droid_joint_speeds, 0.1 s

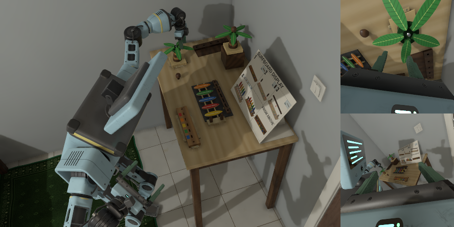R joints 48 70 29 124 -40 61 0, 361 -278 436, 33 94 -7, 86 -33 -39, 110. L joints 91 117 -70 68 -74 87 132, 161 809 164, 7 1 -100, 1 100 1, 52. Torso joints 385. Base. Camera 695 -772 1379, -27 61 -74, 95 29 -10

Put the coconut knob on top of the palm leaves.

[0.03, 0.03, -0.03, -0.01, 0.02, -0.02, -0.01, 0.00, 0.20, 0.39, -0.13, 1.06, -0.02, 0.02, -1.26, 0.53, -0.006, 0.000, 0.000, 0.00]
